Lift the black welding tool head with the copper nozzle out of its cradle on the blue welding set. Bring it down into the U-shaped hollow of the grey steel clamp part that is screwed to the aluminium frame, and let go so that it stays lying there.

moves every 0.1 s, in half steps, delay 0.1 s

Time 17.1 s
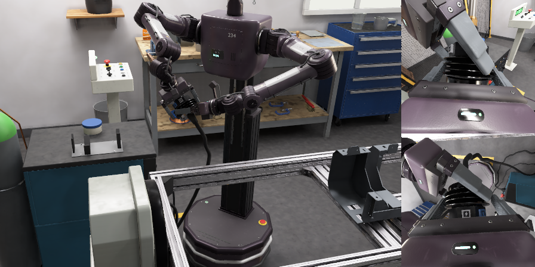C527 R489665632542586529419550470110e449582688 L486668634413530538546526585104e616610617

R462450478500506500500 L515494493501496497500
R449456466500512500500 L524494484501494497500
R437472453500522500500 L533496479502492499500
R429486453500528500500 L542496472503490497500
R428496464500532500500 L548498466503488497500
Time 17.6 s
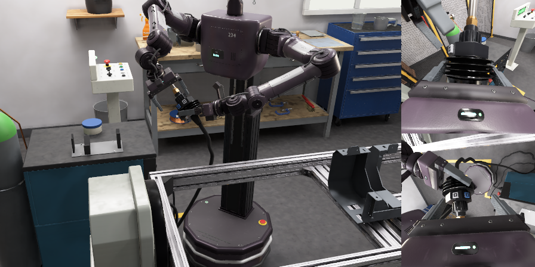C527 R477654623545586525416550479110e459576685 L491669631411530535543526587104e620610619

R431498480498534501500 L556496459503486497500
R431500494498534501500 L565500454505484496500
R440498502498530501500 L572500450505482496500
R451500505500524500500 L581502443505482494500
R464500505500520500500 L585502438505480494500
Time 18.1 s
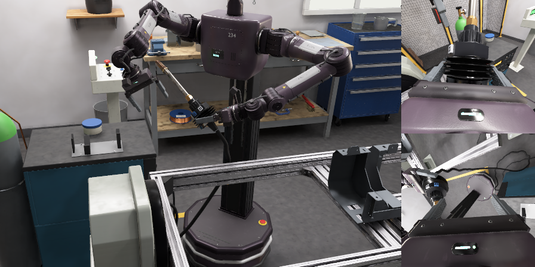C527 R458653616550586510414550505110e454581685 L507670618408531523531521593104e635610629

R475500506500514500500 L587502435505478494500
R485498505500508500500 L586502433506476494500
L585500431507476496500
R500500506 L583502432506472494500
L582504433506468494500
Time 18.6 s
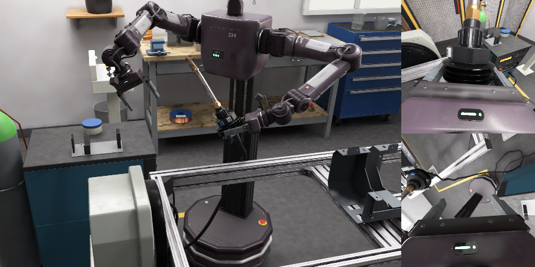C527 R451653615551586505415550515110e451582686 L531673600406535505510515598104e649611643

L572500436506468494500
L560496437506466492500
L547494443504466492500
L541490443500466492500
L541490445497466490500e505508517
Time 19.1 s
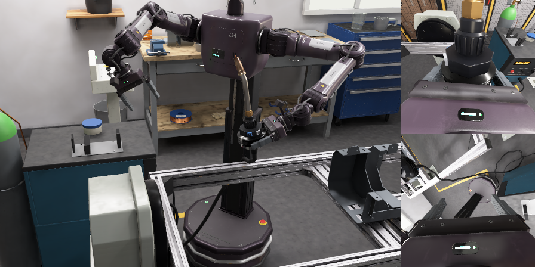C527 R451653616551586505415550515110e451583686 L549675583411541480479503598103e655611653

L539490450500466492500
L538488453500466494500
L537488457500466494500
L537490459500466494500
L536490461502466493500
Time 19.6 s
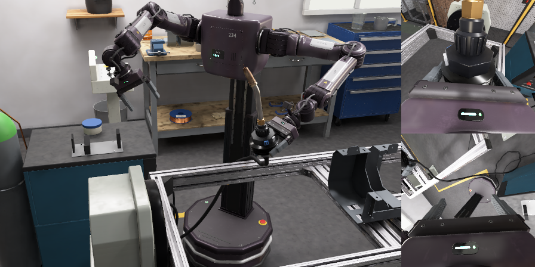C527 R452653615551586505415550515110e452583686 L559676570425549455448499585103e657612657

L537488463503466495500
L537488465501466496500
L538492467501466496500
L539490469503466495500
L539490471503466497500
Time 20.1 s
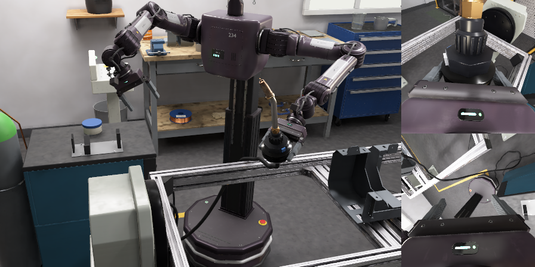C527 R451653615551586505415550515110e451583686 L569676559446556436422496562103e657612657

L538490473503466497500
L540490475503464497500
L540490473503466495500
L540492475503466495500
L538488475501466497500
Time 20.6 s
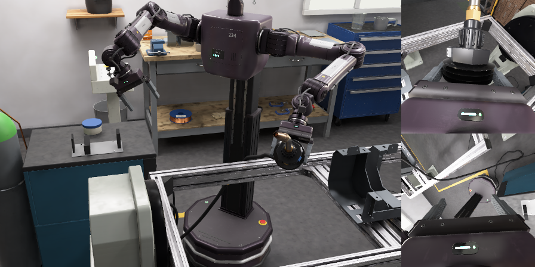C527 R451653615551586505415550515110e451583686 L580677552472562427405495531103e655611653

L542490479502466499500
L540488479502468499500
L542488479503466497500
L540488479503466497500
L540490481501466497500
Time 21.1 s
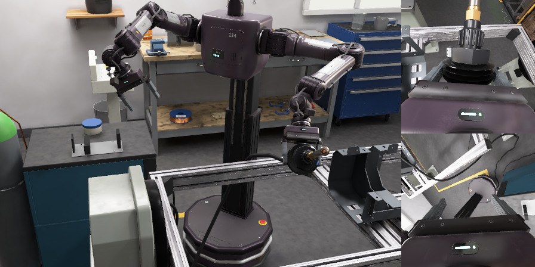C527 R452653615551586505415550515110e451583686 L591677545498567426400494497103e650610645

L540490481501466497500
L543490482501464497500e462486458
L543488482501464497500e459482456
L541488483501464497500
L540492487502464499500
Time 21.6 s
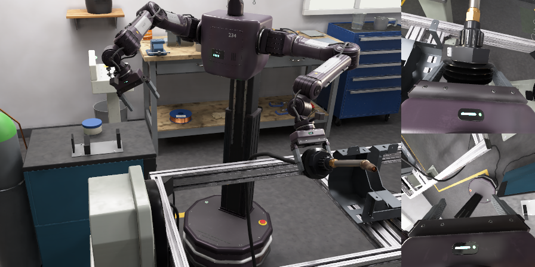C527 R451653615551586505415550515110e451583686 L602678540523571434407496464103e642607635

L541490489502464499500
L541490489502462499500
L537490491501464497500
L535490491501466497500e447492466
L532490494501470497500e451492469
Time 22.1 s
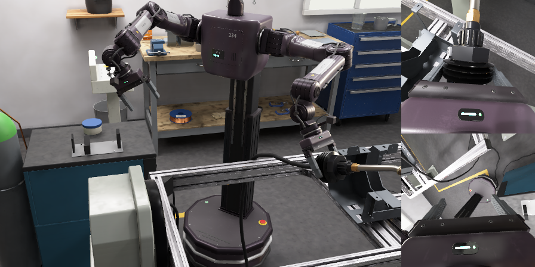C527 R452653615551586505415550515110e451583686 L612679536542575448424498435103e632606626

L529488497499472498500e453492471
L525488499499476498500e459500475
L522488497499478498500e460504479
L519490500499480498500e460500481
L513490502499484498500e466502485
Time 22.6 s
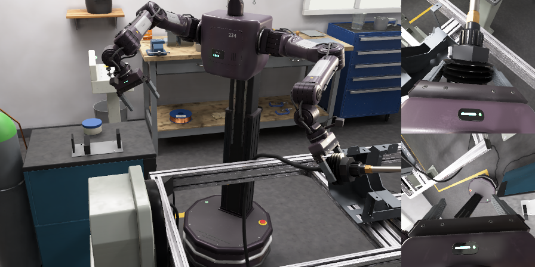C527 R451653615551586505415550515110e451582686 L619679534552576461440500420103e623605621

L508488504e476500491
L506488505e482502491
Le482500489
L504488505497494499500
hold
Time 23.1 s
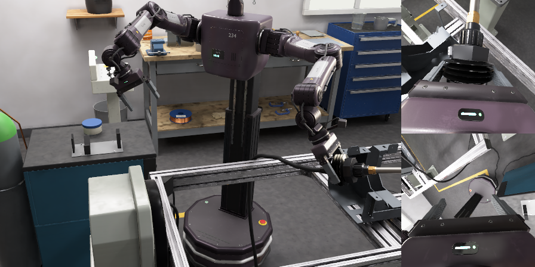C527 R451653615551586505415550515110e451583686 L621679534554577465445501417103e621605619

hold
hold
hold
hold
L504488505
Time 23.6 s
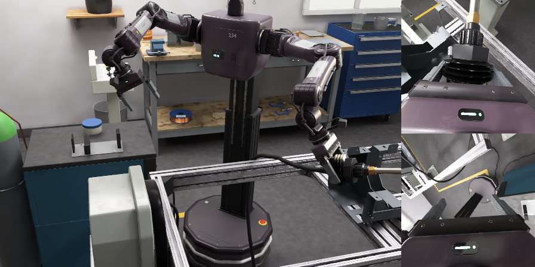C527 R451653615551586505415550515110e451583686 L621679534554577465445500416103e621605619

hold
hold
hold
hold
hold
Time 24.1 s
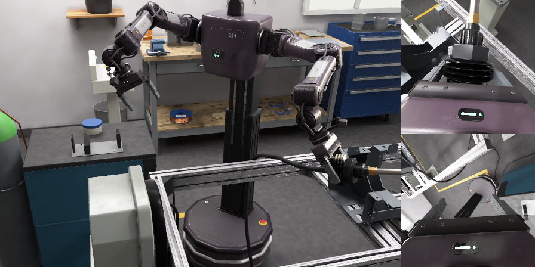C527 R452653615551586505415550515110e451583686 L621679534554577465445500416103e621605619

hold
hold
hold
hold
hold
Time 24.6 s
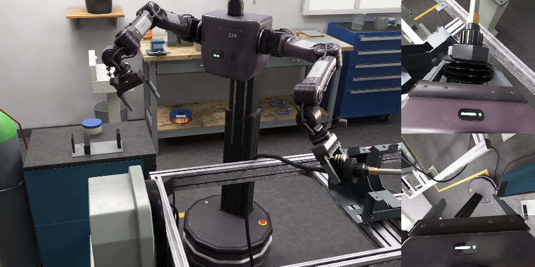C527 R451653615551586505415550515110e451583686 L621679534554577465445500416103e621605619

hold
hold
hold
hold
hold
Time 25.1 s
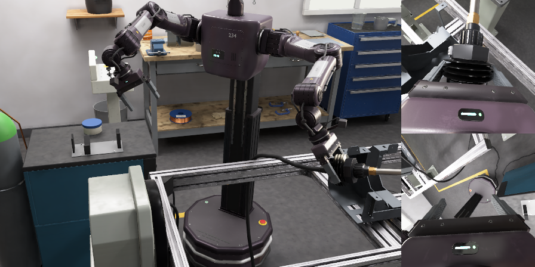C527 R451653615551586505415550515110e451583686 L621679534554577465445500416103e621605619

hold
hold
hold
hold
hold
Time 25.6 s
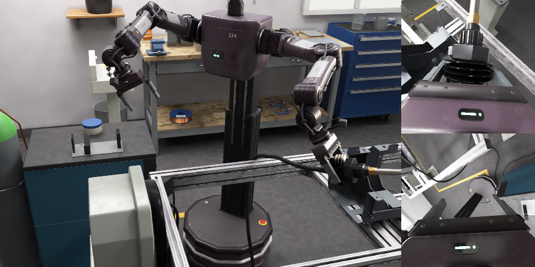C527 R451653615551586505415550515110e451583686 L621679534554577465445500416103e621605619

hold
hold
hold
hold
hold
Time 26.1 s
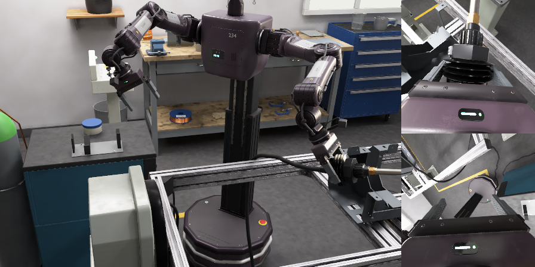C527 R451653615551586505415550515110e451583686 L621679534554577465445500416103e621605619

hold
L511498507499490496500
L518508511498484494500
L525522513500480494500
L533532517500474494500
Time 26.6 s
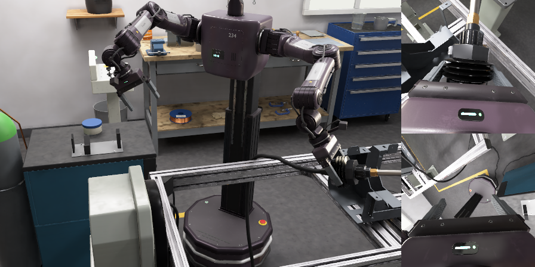C527 R451653615551586505415550515110e451583686 L623682534557576468450501413103e619605619

L540544521501466491500
L545550524501464491500
L539542523501470491500
L534532523501476491500
L532528521500478492500
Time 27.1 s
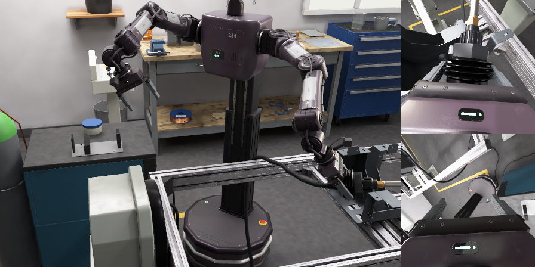C527 R452653615551586505415550515110e451583686 L632696538566574486472506404103e607615614

L531524520498478492500
L529522520498484494500
L530526528499486496500
L534528535499486496500e475536508
L533524538e509520508
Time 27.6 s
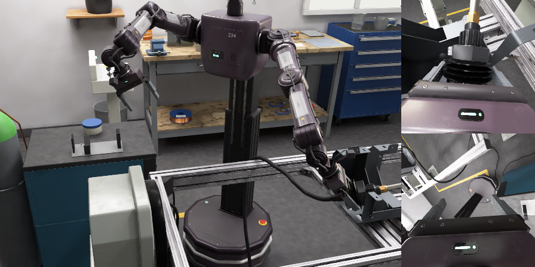C527 R451653615551586505415550515110e451583686 L638707540569572492482507402103e591629614

R503498510 L536524541501488497500e527512506
L532516534e523512505
R500498506498502501500 L520508523e511508503
L512500517
R497502505500500500500
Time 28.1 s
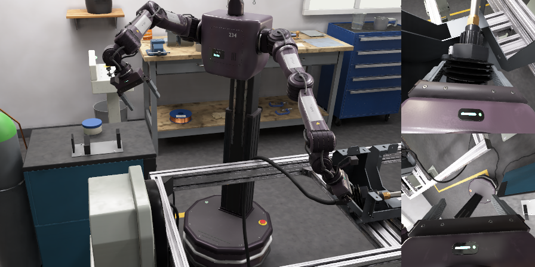C527 R451653616551586504415550515110e451582687 L643714544570571495485508401103e597632616

hold
L507496517
hold
hold
hold
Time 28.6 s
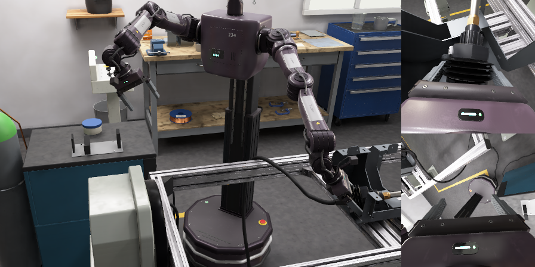C527 R451653616551586505415550515110e451582686 L643714544570571495485507401103e598632616

L500496508500500500500
hold
L500496508
hold
R499500504
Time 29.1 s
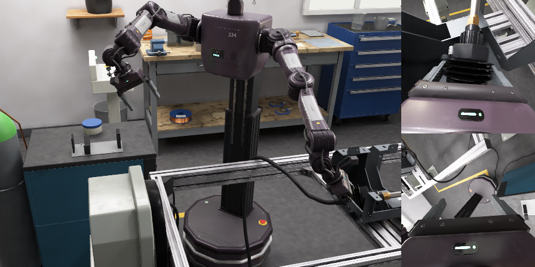C527 R452653616551586505414550515110e451582686 L643714544570572494484508402103e598632616

L501496510500498500510
hold
hold
hold
L500496508
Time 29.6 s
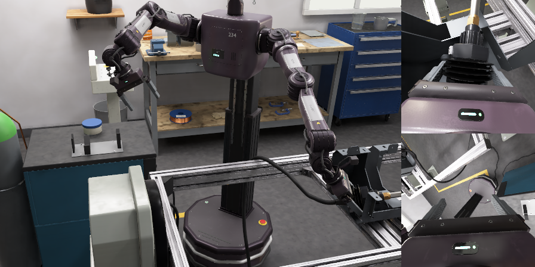C527 R451653616551586505415550515110e451582686 L643714544570572494484508402105e598632616

hold
L497490511499498498500
L492484515501496497500e504496499
L482474516502498499500
L473464513502502499500
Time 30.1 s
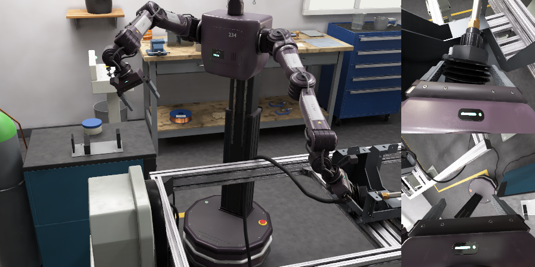C527 R452653615551586505414550515110e451582686 L643712544570571496487507401110e599632616

L461452502502508499500
L451446492502512499500
L443440484502514499500
L440438481502516499500
L447444483502516499500
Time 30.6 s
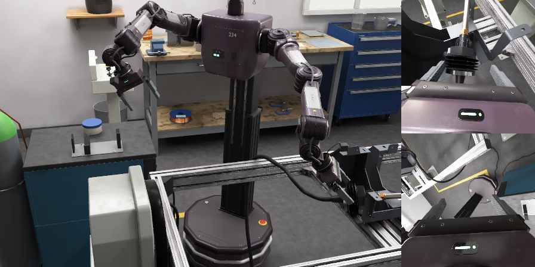C527 R451653616551586505415550515110e451582686 L630699540569571490478507403110e604626615

L466462492502512499500
L478474496500508500500e487498498
L480478498500506500500e494516502
L480478498500506500500e498530507
L483480499e494528506
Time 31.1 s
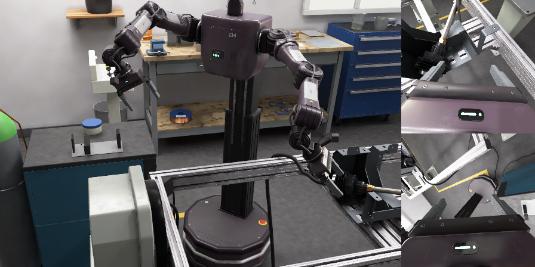C527 R452653616551586505414550515110e451582686 L622690536568571484469507405110e604623615

L485482500500504500500e492514502
L490488503e492504500
hold
hold
hold
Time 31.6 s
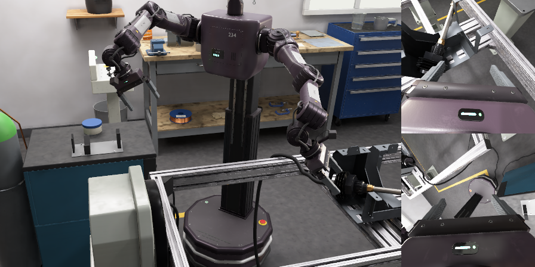C527 R451653616551586505415550515110e451582686 L619687535568571482467508406110e604627616

hold
hold
hold
hold
hold
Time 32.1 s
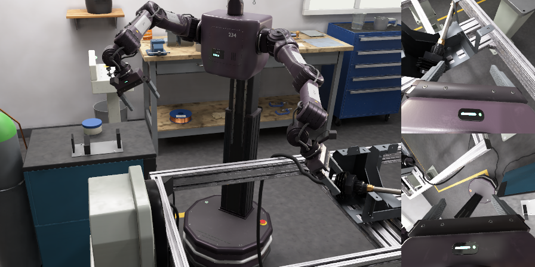C527 R452653616551586505415550515110e451582686 L619687535568571482467508406110e604627616

hold
hold
hold
hold
hold
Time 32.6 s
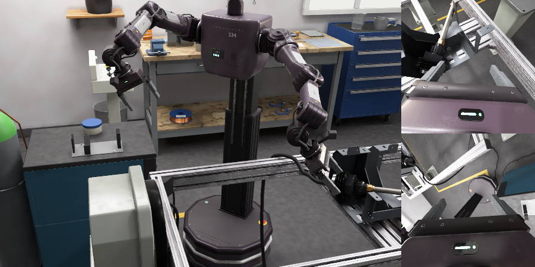C527 R452653616551586505414550515110e451582686 L619687535568571482467508406110e604627616

hold
hold
hold
hold
hold
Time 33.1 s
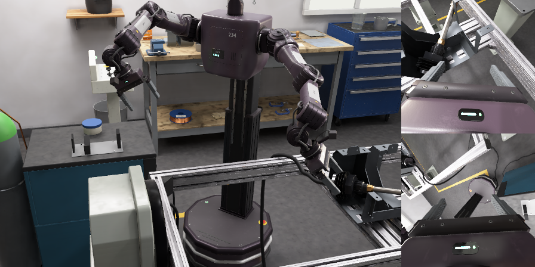C527 R452653616551586505414550515110e451582686 L619687535568571482467508406110e604627616

hold
hold
hold
hold
hold
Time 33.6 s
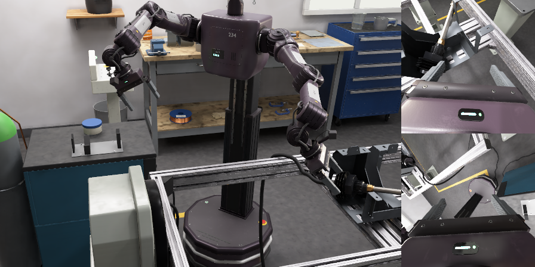C527 R452653616551586505414550515110e451582686 L619687535568571482467508406110e604627616

hold
hold
hold
hold
hold
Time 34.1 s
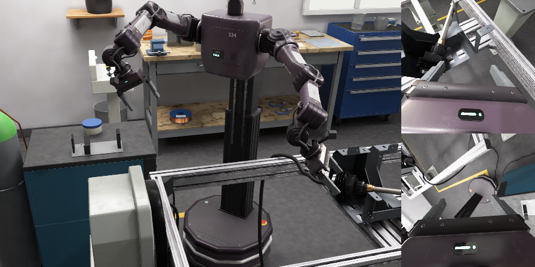C527 R452653616551586505414550515110e451582686 L619687535568571482467508406110e604627616

hold
hold
hold
hold
hold
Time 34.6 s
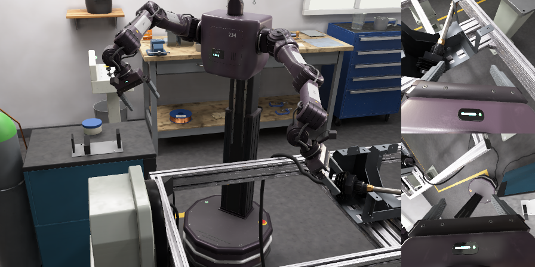C527 R452653616551586505414550515110e451582686 L619687535568571482467508406110e604627616

hold
hold
hold
hold
hold
hold
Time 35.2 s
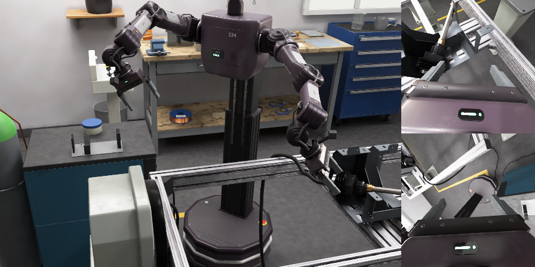C527 R452653616551586505414550515110e451582686 L619687535568571482467508406110e604627616

hold
hold
hold
hold
hold
hold
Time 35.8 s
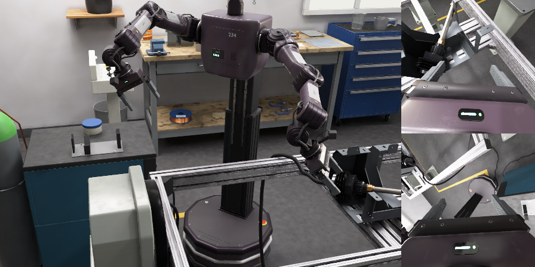C527 R452653616551586505414550515110e451582686 L619687535568571482467508406110e604627616

hold
hold
hold
hold
hold
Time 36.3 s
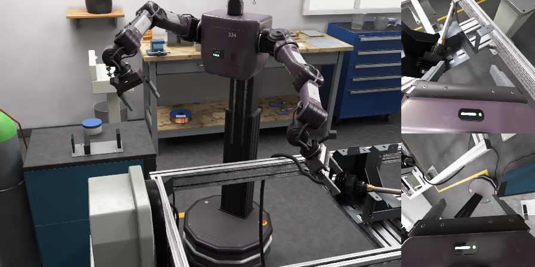C527 R452653616551586505414550515110e451582686 L619687535568571482467508406110e604627616

hold
hold
hold
hold
hold
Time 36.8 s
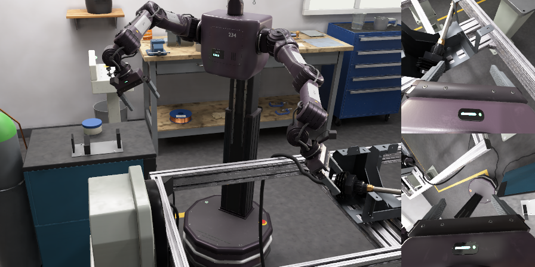C527 R452653616551586505414550515110e451582686 L619687535568571482467508406110e604627616

done
